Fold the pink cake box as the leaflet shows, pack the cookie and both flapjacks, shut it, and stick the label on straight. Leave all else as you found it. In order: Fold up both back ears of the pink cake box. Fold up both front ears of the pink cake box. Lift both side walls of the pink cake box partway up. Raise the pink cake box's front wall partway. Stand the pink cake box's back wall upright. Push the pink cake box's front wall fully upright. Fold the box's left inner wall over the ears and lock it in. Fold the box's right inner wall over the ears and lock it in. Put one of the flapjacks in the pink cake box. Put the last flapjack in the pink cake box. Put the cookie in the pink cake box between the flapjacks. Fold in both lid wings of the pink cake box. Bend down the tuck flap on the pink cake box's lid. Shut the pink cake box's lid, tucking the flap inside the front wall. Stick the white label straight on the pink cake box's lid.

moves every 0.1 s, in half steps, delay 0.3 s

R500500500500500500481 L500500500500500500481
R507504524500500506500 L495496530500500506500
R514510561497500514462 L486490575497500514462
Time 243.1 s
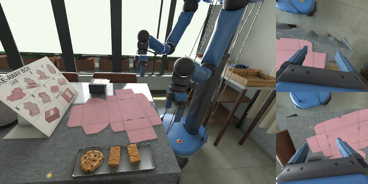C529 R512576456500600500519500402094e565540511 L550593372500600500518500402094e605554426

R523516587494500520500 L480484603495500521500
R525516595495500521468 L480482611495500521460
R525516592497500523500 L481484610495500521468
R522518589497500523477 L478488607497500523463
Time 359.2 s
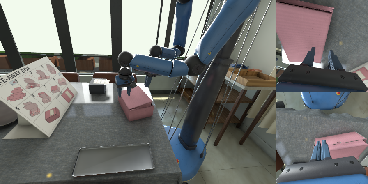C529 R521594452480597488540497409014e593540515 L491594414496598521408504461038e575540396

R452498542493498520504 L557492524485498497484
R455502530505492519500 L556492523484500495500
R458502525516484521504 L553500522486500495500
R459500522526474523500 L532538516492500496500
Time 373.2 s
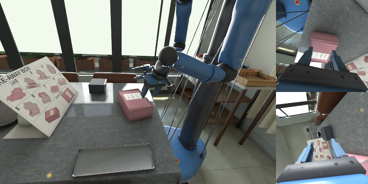C529 R498584474406529516528596495059e590537529 L522581392479594529410493457060e609545395

hold
hold
hold
hold
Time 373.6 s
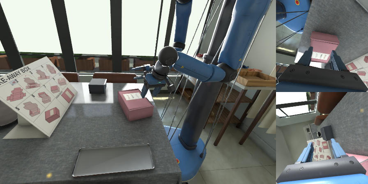C529 R499584474406529516528596495059e590537529 L522581392479594529410493457060e609545395

hold
hold
hold
hold
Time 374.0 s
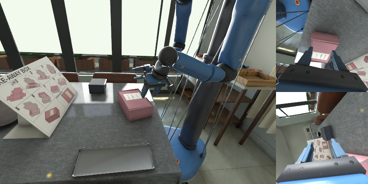C529 R499584474406529516528596495059e590537529 L522581392479594529410493457060e609545395

done
